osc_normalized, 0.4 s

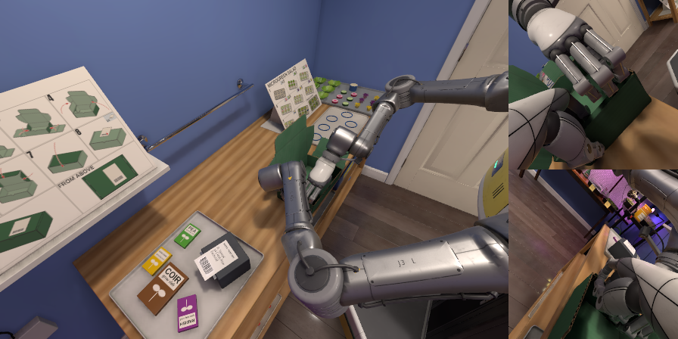R 535 58 61, 15 5 -99, 4 100 6, 0, tips 27 87 109, 25 96 114, 4 93 116, -14 85 115. L 624 110 36, 17 -3 -98, 18 98 0, 7, tips 17 -39 134, 25 -63 135, 7 -61 134, -11 -59 132. Base. Camera 346 639 762, 46 -55 -69, -80 -60 -5

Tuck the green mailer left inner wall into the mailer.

[0.009, 0.022, 0.151, 0.000, 0.000, 0.000, 1.00, -0.005, -0.009, -0.002, -0.004, 0.082, 0.029, 0.010, -0.004, 0.020, 0.000, 0.000, 0.000, 0.003, 0.000, -0.003, 0.000, 0.000, 0.000, 1.00, -0.001, -0.013, -0.008, 0.000, 0.000, 0.000, 0.001, 0.007, -0.008, 0.000, 0.000, 0.000, 0.000, 0.000, 0.000]
